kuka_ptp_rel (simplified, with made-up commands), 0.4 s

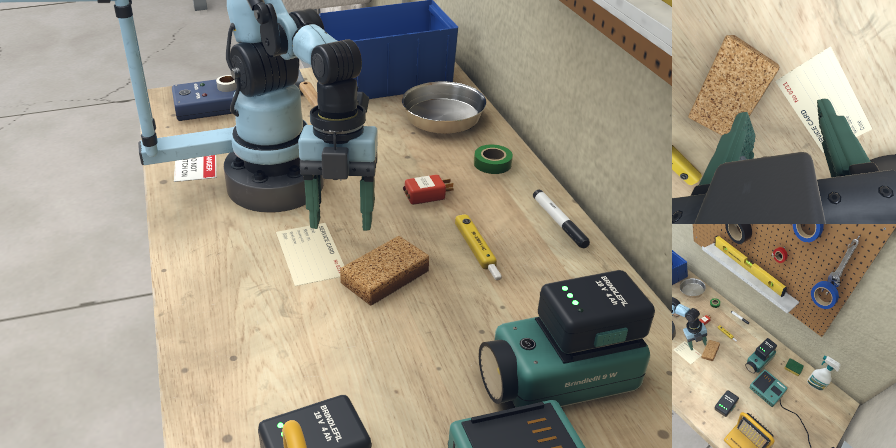R joints -17 -21 126 -4 84 37, 230 56 85, 12 -3 -99, -35 -94 -1, 59. Camera 1050 -128 699, -78 17 -60, 23 97 -3

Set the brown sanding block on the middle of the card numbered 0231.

PTP_REL {A1 -1.48, A2 3.26, A3 1.55, A4 -0.17, A5 0.65, A6 6.01}
GRIP(84.2)
